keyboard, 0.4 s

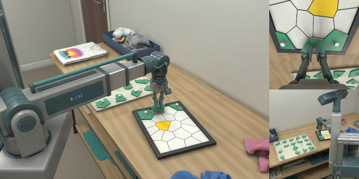R 91 691 1048, 0 100 0, -92 0 -39, 12. Base. Camera 743, -2 50 87, 100 3 0

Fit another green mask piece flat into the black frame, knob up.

> a1 f10 w1 x12
